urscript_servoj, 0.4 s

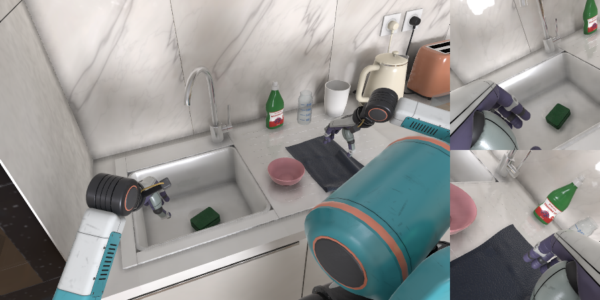R joints 95 63 -78 106 76 -68 30, 574 -251 1005, 0 0 -100, 97 26 0, 80, tips 15 0 122, 21 95 121, 4 95 123, -13 95 119, -28 94 102. L joints 39 79 -3 120 90 -80 39, 450 328 1081, 1 -32 -95, -100 3 -2, 38, tips 16 -25 120, 21 -80 124, 4 -77 123, -12 -81 120, -28 -82 106. Torso joints 332. Camera -125 307 1653, 77 -20 -60, -31 -95 -9
servoj([1.6567, 1.1076, -1.3605, 1.8520, 1.3186, -1.1856, 0.5192]) # right
rq_move(35) # right
set_thumb([0.015, 0.000, 0.122]) # right
set_index([0.021, 0.095, 0.121]) # right
set_middle([0.004, 0.095, 0.123]) # right
set_ring([-0.013, 0.095, 0.119]) # right
set_little([-0.028, 0.094, 0.102]) # right
servoj([0.6853, 1.3848, -0.0554, 2.0993, 1.5705, -1.4001, 0.6737]) # left
rq_move(151) # left
set_thumb([0.016, -0.025, 0.120]) # left
set_index([0.021, -0.080, 0.124]) # left
set_middle([0.004, -0.077, 0.123]) # left
set_ring([-0.012, -0.081, 0.120]) # left
set_little([-0.028, -0.082, 0.106]) # left
set_torso([0.332])

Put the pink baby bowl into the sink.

servoj([1.6586, 1.1079, -1.3596, 1.8516, 1.3215, -1.1886, 0.5177]) # right
set_thumb([0.015, 0.000, 0.121]) # right
set_index([0.021, 0.096, 0.121]) # right
set_middle([0.004, 0.095, 0.122]) # right
set_ring([-0.013, 0.096, 0.119]) # right
servoj([0.9499, 1.0634, -0.3649, 1.9784, 1.4123, -1.4420, 0.7139]) # left
rq_move(136) # left
set_thumb([0.015, -0.020, 0.122]) # left
set_index([0.021, -0.075, 0.122]) # left
set_middle([0.004, -0.075, 0.123]) # left
set_ring([-0.012, -0.075, 0.120]) # left
set_little([-0.028, -0.077, 0.107]) # left
set_torso([0.331])
